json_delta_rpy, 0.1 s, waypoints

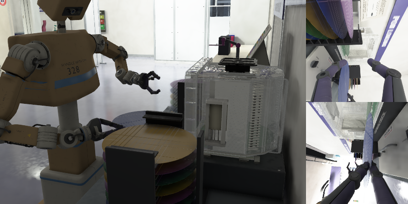R 366 -165 1013, 54 84 6, 3 5 -100, 0, tips 0 25 142, 0 36 158. L 397 260 1074, 88 -48 0, 1 0 100, 51, tips 0 35 146, 0 -33 147. Base. Camera 885 -1255 1455, -31 91 -29, 95 32 -2

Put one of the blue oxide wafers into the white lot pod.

{"right": {"position": {"x": 61.0, "y": 64.2, "z": -15.4}, "rotation": {"roll": -0.1, "pitch": 0.0, "yaw": -16.3}, "thumb": {"thumb_x": 0.0, "thumb_y": 35.8, "thumb_z": -39.9}, "index": {"index_x": 0.0, "index_y": -61.3, "index_z": -17.9}}, "left": {"position": {"x": -15.3, "y": 101.7, "z": 4.6}, "rotation": {"roll": 0.2, "pitch": -0.4, "yaw": 4.5}, "grip": 0.42, "thumb": {"thumb_x": 0.0, "thumb_y": 0.5, "thumb_z": 0.0}, "index": {"index_x": 0.0, "index_y": -1.1, "index_z": 0.0}}, "base": {"forward": 0.2, "left": -0.5, "turn_left": 0.0}}
